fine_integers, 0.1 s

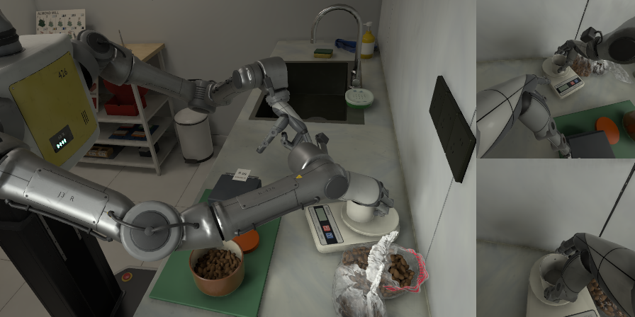R 840 27 84, 11 48 -87, 97 -22 0, 63, tips 12 11 134, 25 88 135, 6 91 135, -11 87 131. L 637 114 147, -33 -56 -76, -93 6 35, 85, tips 9 10 133, 28 -143 117, 5 -40 74, -10 -38 68. Base. Camera 703 -651 686, -20 80 -57, 98 17 -10
84033,2693,8395,-21611,-17184,-5724,6263,1211,1094,13370,2478,8828,13525,633,9126,13530,-1131,8716,13148,63748,11436,14680,17747,-16879,2060,8537,873,1017,13301,2778,-14297,11739,518,-3982,7430,-1029,-3758,6828,0,0,0

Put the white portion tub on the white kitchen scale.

84074,2627,8230,-21624,-17174,-5702,4760,1111,2697,13271,2478,8329,13425,633,8627,13430,-1119,8445,13134,63790,11405,14651,17753,-16879,2047,8531,878,986,13311,2783,-14230,11706,518,-3941,7482,-1026,-3760,6819,1,1,-2
